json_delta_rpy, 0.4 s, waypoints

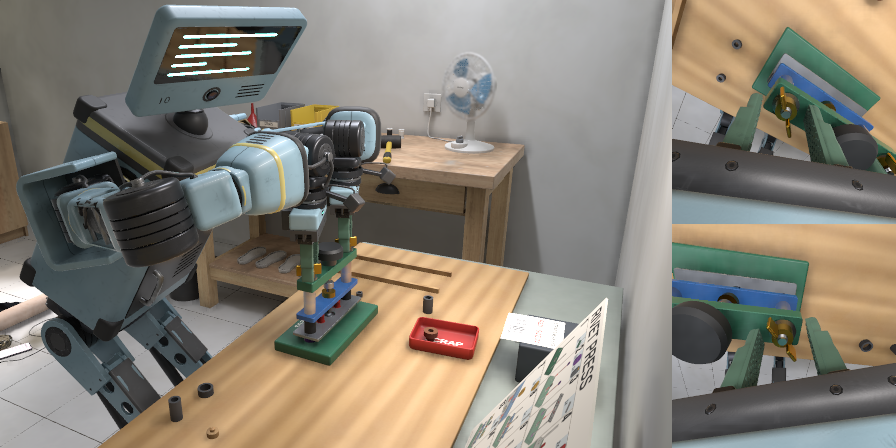R 443 -146 980, 0 0 -100, 19 -98 0, 44. L 462 5 979, 1 0 -100, 20 -98 0, 44. Base. Camera 773 -1002 1390, -29 90 -33, 95 31 -1

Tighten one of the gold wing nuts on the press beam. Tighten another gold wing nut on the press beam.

{"right": {"position": {"x": -2.3, "y": 1.0, "z": -2.2}, "rotation": {"roll": 0.0, "pitch": 0.1, "yaw": 0.1}}, "left": {"position": {"x": 1.2, "y": -1.7, "z": -2.3}, "rotation": {"roll": 0.0, "pitch": -0.1, "yaw": 0.0}}}
